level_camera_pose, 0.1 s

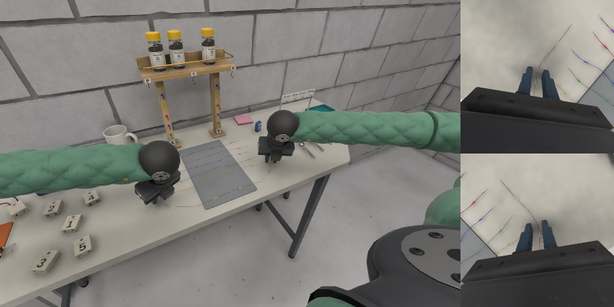R 151 489 571, 2 92 39, 100 0 -5, 20. L -218 489 396, -30 92 25, 63 -1 78, 20. Camera 504, 0 63 78, 100 0 0
R538622393502592539600500495020 L445622349470592525563499578020

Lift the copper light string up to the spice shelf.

R538623393502592539600500495020 L446623349470592525563499578020
